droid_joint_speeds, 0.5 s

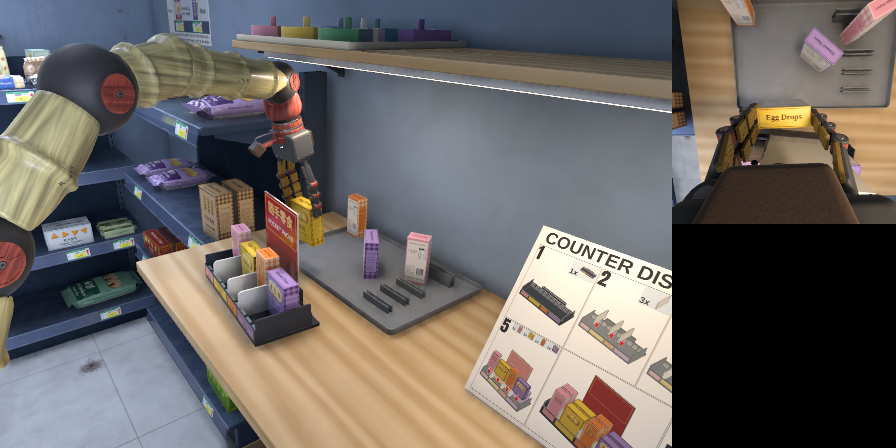R joints -20 26 13 61 -6 68 26, 742 232 183, 23 -1 -97, -8 -100 0, 78. Torso joints 42. Base. Camera 102 -551 565, 63 67 -39, 73 -68 2

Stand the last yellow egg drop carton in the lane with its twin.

[-0.25, 0.09, -0.15, -0.21, 0.03, 0.36, 0.23, 0.46, 0.000, 0.000, 0.000, 0.000]
